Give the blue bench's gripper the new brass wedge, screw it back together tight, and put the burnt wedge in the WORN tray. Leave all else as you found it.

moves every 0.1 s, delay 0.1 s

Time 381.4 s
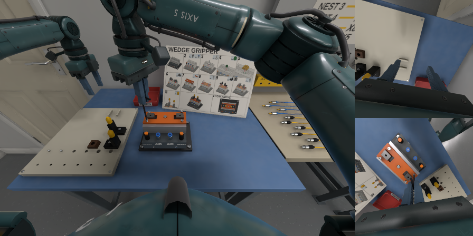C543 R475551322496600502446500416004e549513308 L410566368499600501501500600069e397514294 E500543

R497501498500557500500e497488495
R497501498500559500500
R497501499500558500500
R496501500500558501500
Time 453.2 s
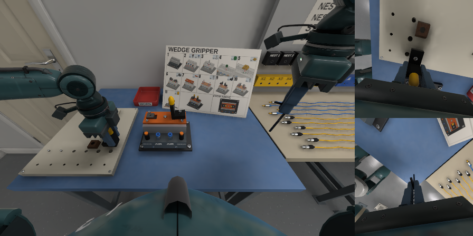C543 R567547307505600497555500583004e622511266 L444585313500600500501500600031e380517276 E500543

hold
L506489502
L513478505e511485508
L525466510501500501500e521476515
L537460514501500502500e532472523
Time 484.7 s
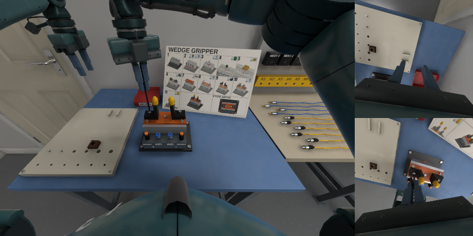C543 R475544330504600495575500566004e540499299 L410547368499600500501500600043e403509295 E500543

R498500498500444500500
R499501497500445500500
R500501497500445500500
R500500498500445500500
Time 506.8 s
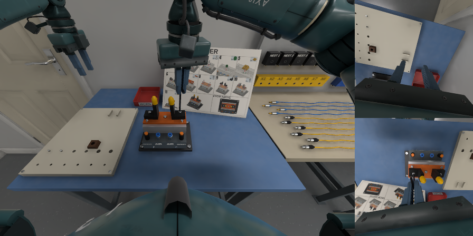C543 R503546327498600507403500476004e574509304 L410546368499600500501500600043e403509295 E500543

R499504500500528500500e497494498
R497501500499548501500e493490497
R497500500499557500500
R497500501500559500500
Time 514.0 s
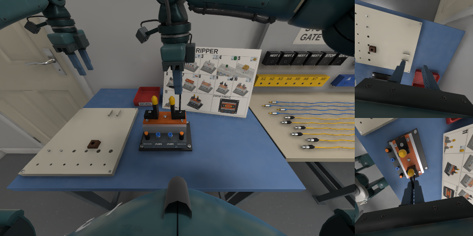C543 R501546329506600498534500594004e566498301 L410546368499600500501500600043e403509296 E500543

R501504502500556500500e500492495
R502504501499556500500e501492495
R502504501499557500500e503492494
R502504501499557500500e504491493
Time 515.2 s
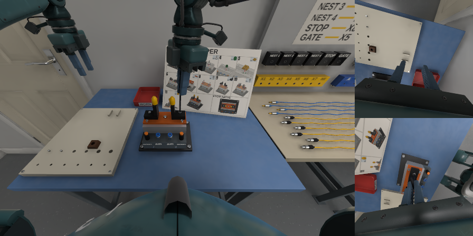C543 R503547329493600498528500404004e568482287 L410546368499600500501500600043e403509295 E500543

R500500498500556500500
R499499498499548500500
R499494499500509500500
R500489501500468500500
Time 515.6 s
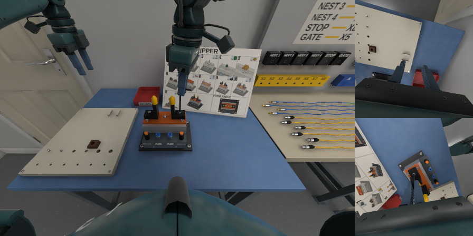C543 R503546328494600502474500404004e565477282 L410546368499600500501500600043e403509295 E500543

R501491502499448500500
R501497503500445500500
R499500503500445500500
R498500502500444500500e500514515
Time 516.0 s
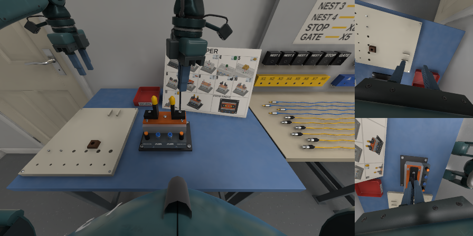C543 R503544329494600496551500414004e569485290 L410546368499600500501500600043e403509295 E500543

R498500501500444500500
R498500501501445500500
R498501501501445500500
R498501500500445499500
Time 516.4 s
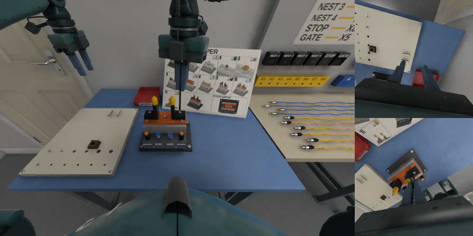C543 R502544330498600493598500480004e568491295 L410546368499600500501500600043e403509295 E500543

R498500499500445499500
R498500499500445500500
R498500499500445500500e496508505
R498500499500445500500
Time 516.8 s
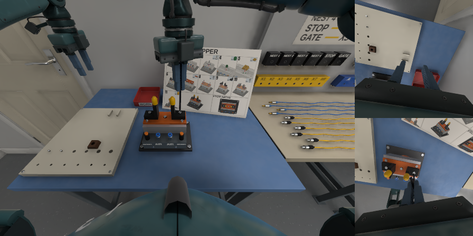C543 R502544329504600494581500559004e566495299 L410546368499600500501500600043e403509295 E500543

R498500498500445500500
R499501498500444500500
R500501498500444500500
R500500498500445500500e504506503
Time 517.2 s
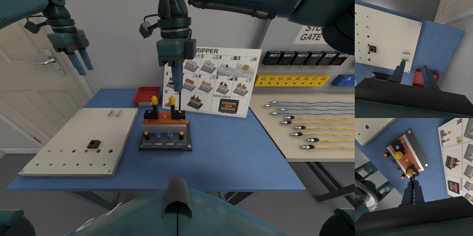C543 R501544329507600499510500599004e566500301 L410546368499600500501500600043e403509295 E500543

R500500497500445500500
R500500497500445500500
R501500498500445500500
R502500499500445500500
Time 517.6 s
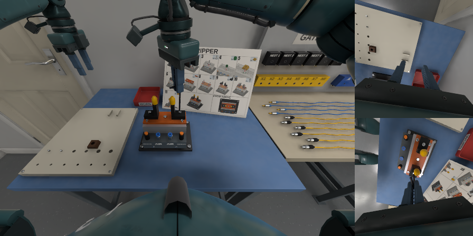C543 R501544327505600504434500575004e569503303 L410546368499600500501500600043e403509295 E500543

R502500499500444499500e508509503
R502500499500444499500e508505501
R502500500500445500500e510500498
R502500500500449500500
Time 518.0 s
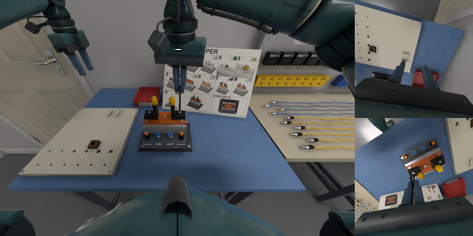C543 R502544327500600507400500501004e573506304 L410546368499600500501500600043e403509295 E500543

R502499500500468500500
R501500500500488500500
hold
hold
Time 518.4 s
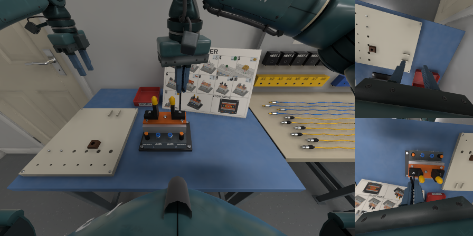C543 R503544327498600506404500472004e574507304 L410546368499600500501500600043e403509295 E500543

R500504500501497500500
R500507500501495499500
R500508500500498499500
R499507500500506500500
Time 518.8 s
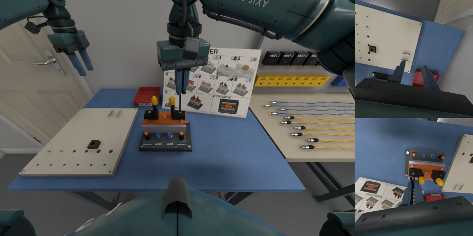C543 R503546327498600507405501468004e574509304 L410546368499600500501500600043e403509295 E500543

R499504500500526500500
R498501499499545501500e494488496
R497501500499554501500
R497501500499556500500
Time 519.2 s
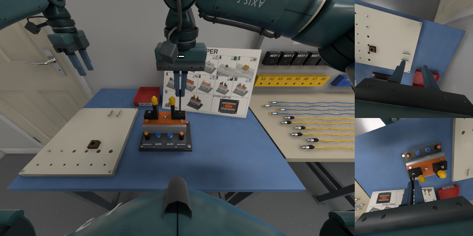C543 R502547327502600507403500525004e572505303 L410546368499600500501500600043e403509295 E500543

R498501500500556500500
R498501501500556501500
R498501501500556501500e492489495
R498501502499556501500
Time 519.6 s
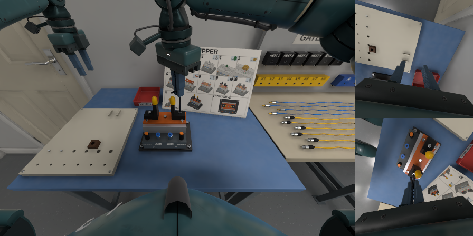C543 R501547328507600503454500589004e568500301 L410546368499600500501500600043e403509295 E500543

R499500502500556501500
R499500502500556501500
R500500502500556501500e497490494
R500500502500556501500
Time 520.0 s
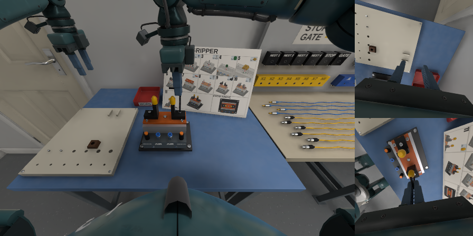C543 R501547329507600497536501593004e565496299 L410546368499600500501500600043e403509295 E500543

R501500502500556501500
R501500502500556500500
R502500502500557500500
R502500501500556500500e503487490
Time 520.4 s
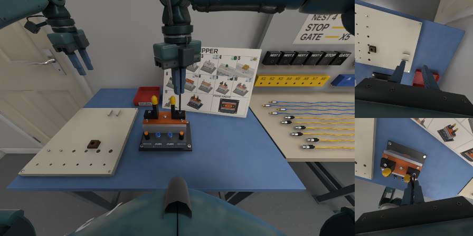C543 R502547330502600493594500535004e566493297 L410546368499600500501500600043e403509295 E500543

R502500500500556501500
R502500500500556500500
R502500499500556500500
R502500499500556500500e500483485
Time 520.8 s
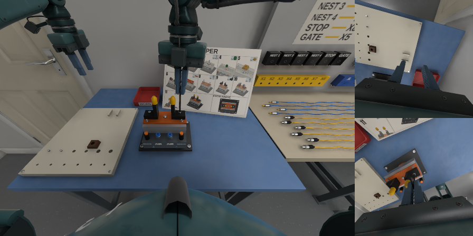C543 R503547330496600494588501453004e568487292 L410546368499600500501500600043e403509295 E500543

R501500498500556500500
R501500498500557500500
R500500498500557501500
R500500498500553501500
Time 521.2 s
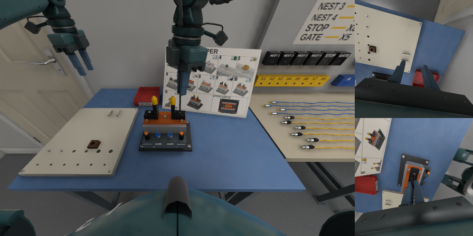C543 R503547329493600499524501403004e566479284 L410546368499600500501500600043e403509295 E500543

R500500499500534501500
hold
hold
R500500500500502500500
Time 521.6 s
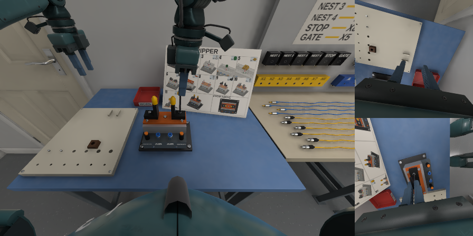C543 R504547328493600500496500400004e565477282 L410546368499600500501500600043e403509295 E500543

hold
R500500500500501500500
R500500500501496500500
R500498501501492500500
R500494501500494500500
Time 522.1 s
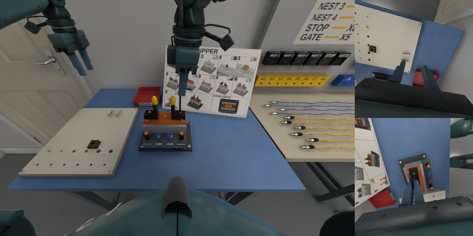C543 R504547328493600500502501400004e565477282 L410546368499600500501500600043e403509295 E500543

R499489500500494501500
R499490500501476500500e503504504
R500496501500455499500e505512513
R499499503500445500500e505517518
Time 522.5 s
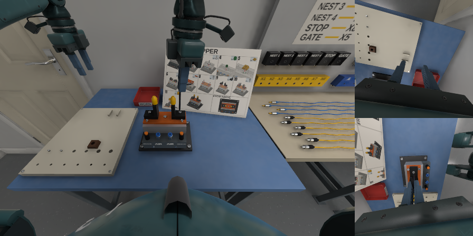C543 R503544329493600498537501407004e566480285 L410546368499600500501500600043e403509296 E500543

R499499503500443500500
R498499501500444499500
R498499501500444499500
R498499501500443500500
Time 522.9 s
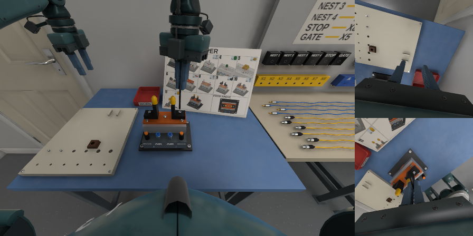C543 R503543330498600493594500467004e567487292 L410546368499600500501500600043e403509295 E500543

R497499500500443500500e496511510
R497499499500444500500
R498498499500444500500
R499498499500444500500
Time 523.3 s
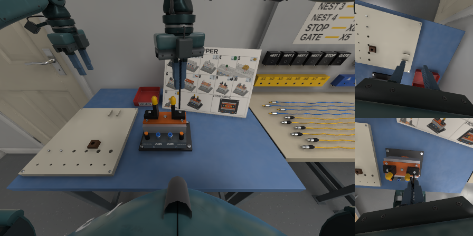C543 R502542329503600493587501549004e565492297 L410546368499600500501500600043e403509295 E500543

R498499498501444500500e498507505
R498500497500443500500
R499500498500443499500
R500501498500444500500
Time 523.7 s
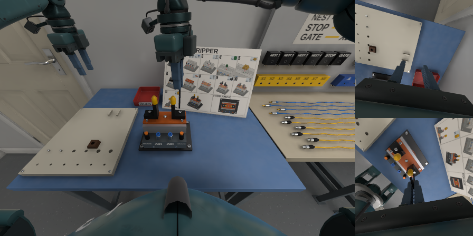C543 R501542329507600498520500598004e565496299 L410546368499600500501500600043e403509295 E500543

R501502497500444500500e506507504
R501501498500444500500
R501501498500443500500
R501502498500443499500
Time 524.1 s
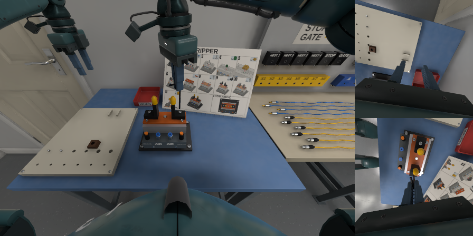C543 R501543328506600504440500580004e568500301 L410546368499600500501500600043e403509295 E500543

R502501499500448499500
R501500499500467500500
R500500500500488500500
R500500500
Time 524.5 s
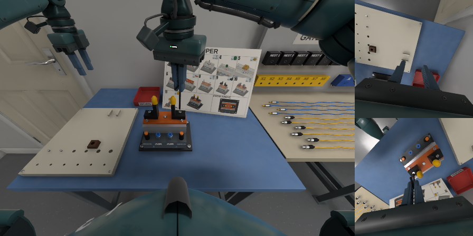C543 R502543327503600507408500540004e570503303 L410546368499600500501500600043e403509295 E500543

hold
R500500500500498500500
R501503500500488500500e504501500
R503507500500480500500
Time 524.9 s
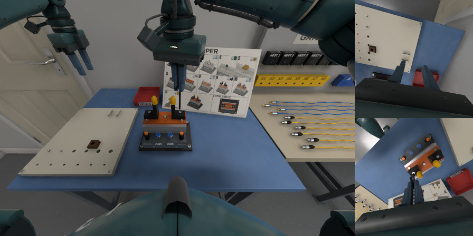C543 R502544327503600507406501533004e571504303 L410546368499600500501500600043e403509295 E500543

R502507500500485501500
R500505500
R500503500
R500503500
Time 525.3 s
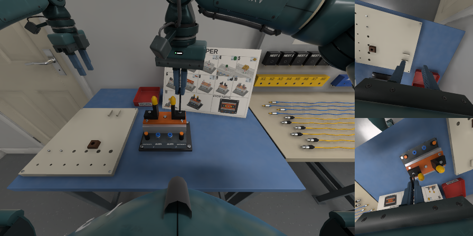C543 R502546327501600507402500520004e572506303 L410546368499600500501500600043e403509295 E500543

hold
hold
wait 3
R500500500500502500500
R500500500500505500500
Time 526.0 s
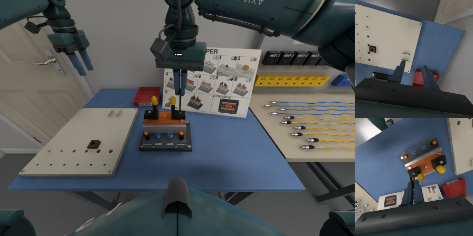C543 R502546327501600507402500521004e572506303 L410546368499600500501500600043e403509295 E500543

R500501500500506500500
R499501500500508500500
R499501500500511500500
R499500500499512500500
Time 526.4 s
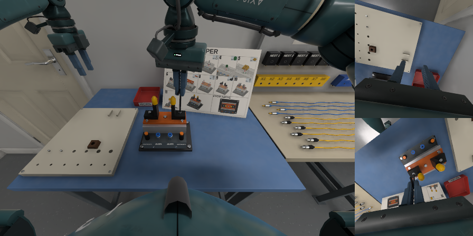C543 R502547327502600507405500532004e572505303 L410546368499600500501500600043e403509295 E500543

R500500500499511500500
R500501500500512500500
R500501500500512500500
R499502500500505500500
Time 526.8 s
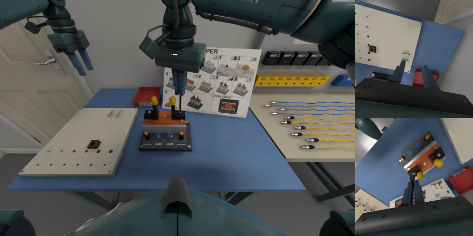C543 R502547328503600507412500548004e571504303 L410546368499600500501500600043e403509295 E500543

R500503500499497500500
R500503500499491500500
R500503500499488500500
R500503500500491500500
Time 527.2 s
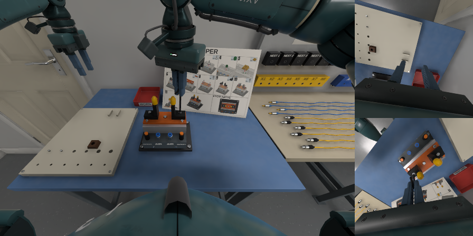C543 R502547328504600507410500544004e571505304 L410546368499600500501500600043e403509295 E500543

hold
hold
R500500500
R500500500500500500523
hold
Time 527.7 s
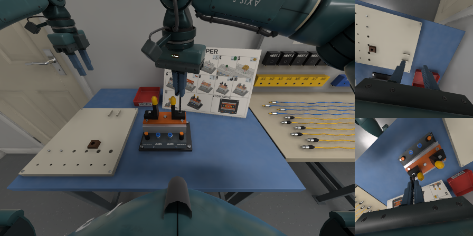C543 R502547328503600507408500539004e571505304 L410546368499600500501500600043e403509295 E500543

hold
hold
hold
hold
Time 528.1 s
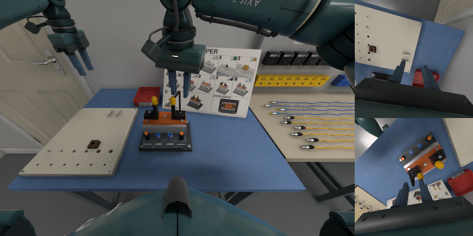C543 R502547327503600507408500539027e571505304 L410546368499600500501500600043e403509295 E500543

R500499500
R500491500
R500483499500500501503
R500483499501503503500
R500489500502507507500
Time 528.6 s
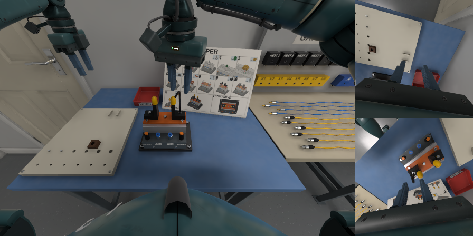C543 R502542327501600508408498540030e572503303 L410546368499600500501500600043e403509295 E500543

R500493500503513515500e525500493
R501495500504520523500
R501496500504523527500
R500497500502524529500
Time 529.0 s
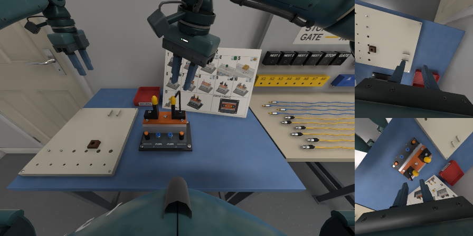C543 R502539327475595517427470562030e586506299 L410546368499600500501500600043e403509295 E500543

R500497500499523531500
R501497500497522532500
R502497500495520531500
R502497499493518531500
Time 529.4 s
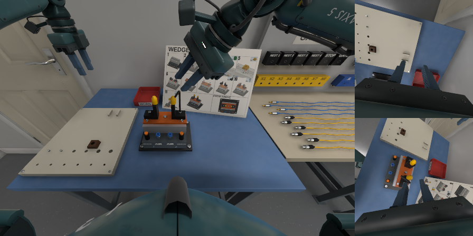C543 R502538327441576528472448581030e604516292 L410546368499600500501500600043e403509295 E500543

R502498499491516532500e533526478
R502499499490514532500
R503501499489512532500
R503502499489510532500
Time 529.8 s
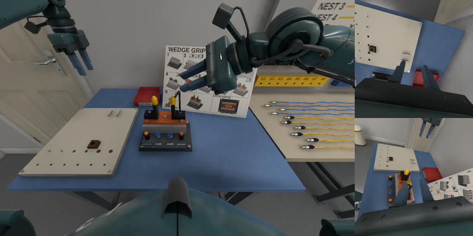C543 R503538327419547535514458590030e617529283 L410546368499600500501500600043e403509295 E500543

R504503499488508532500
R504506498487506531500
R504513498488503529500
R504518499490501526500
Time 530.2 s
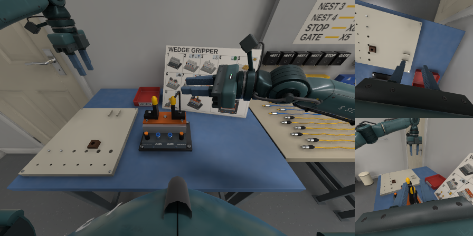C543 R505541326408513538536487592030e623541274 L410546368499600500501500600043e403509295 E500543

R503520500493501517500
R501519500497500508500
R499511500499500503500
R500504500
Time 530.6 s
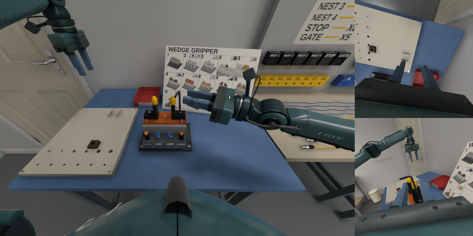C543 R506548326408500538538500592030e624548272 L410546368499600500501500600043e403509295 E500543

hold
hold
R494500499503500498500
R492501501505502497500
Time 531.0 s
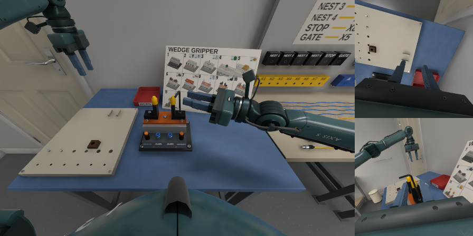C543 R505548325407500538538498593030e623552272 L410546368499600500501500600043e403509295 E500543

R493501503506504497500
R493500504505504498500
R491500504
R493500504501501500500
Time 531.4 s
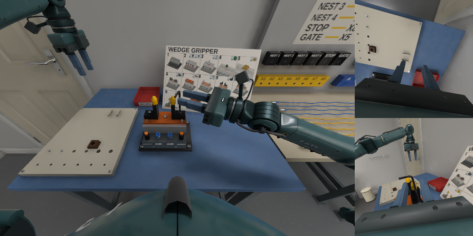C543 R501548327409500542542491590030e618565274 L410546368499600500501500600043e403509295 E500543

hold
hold
hold
R500500500500500500470
hold
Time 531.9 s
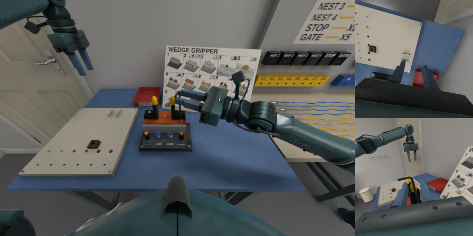C543 R501548327409500542542490590029e617566275 L410546368499600500501500600043e403509295 E500543

hold
hold
hold
R500500500
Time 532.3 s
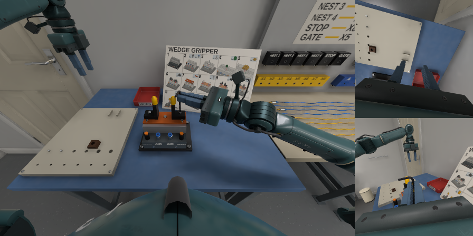C543 R501548327409500542542490590005e617566275 L410546368499600500501500600043e403509295 E500543

R500500501498500501500
R502499504493500503500
R502496505492500504500
R501492503
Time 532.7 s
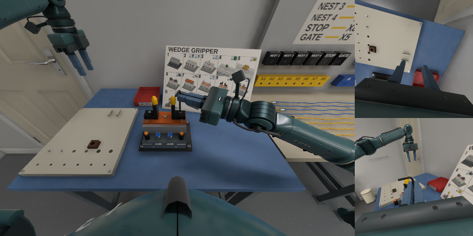C543 R501548328409500542542497591005e617565275 L410546368499600500501500600043e403509295 E500543

R500492500
R500496499
R500499500
hold
